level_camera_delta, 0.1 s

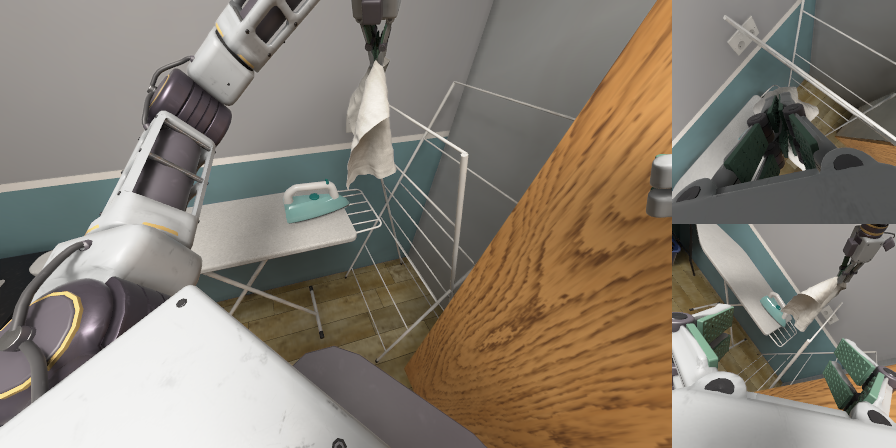R 264 66 179, -53 45 72, 61 -39 69, 112. L 93 58 616, 19 81 55, 95 0 -32, 2. Camera 1494, 0 68 73, 100 0 0

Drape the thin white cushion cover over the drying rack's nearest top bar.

R500500500500500500500 L500500500500500500498
